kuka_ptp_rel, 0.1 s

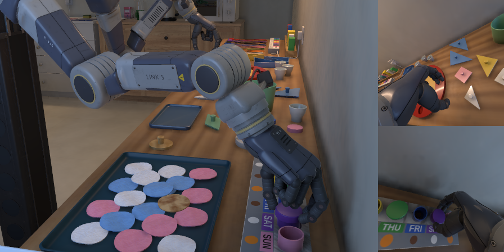R joints 17 56 16 43 -4 -63 -8, 682 -426 53, 0 8 -100, 94 -34 -2, 35, tips 15 21 124, 24 71 126, 6 72 125, -10 42 56, -22 41 52. L joints 77 32 -30 110 31 -100 -10, 380 480 143, 0 0 -100, -94 -35 0, 49, tips 15 -15 124, 24 -79 125, 6 -79 125, -10 -40 66, -21 -39 60. Torso joints 546. Base. Camera 650 -976 384, -21 91 -35, 98 22 -1

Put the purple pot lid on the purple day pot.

R: PTP_REL {A1 0.02, A2 -0.19, A3 -0.11, A4 -0.13, A5 -0.11, A6 0.72, A7 -0.07}
R: GRIP(20.5)
R: SET_thumb({thumb_x 0.1, thumb_y -3.6, thumb_z 1.5})
R: SET_middle({middle_x -0.9, middle_y 1.0, middle_z 0.8})
R: SET_ring({ring_x -0.2, ring_y 1.1, ring_z -1.3})
R: SET_little({little_x -0.7, little_y 1.5, little_z -1.4})
L: GRIP(48.5)
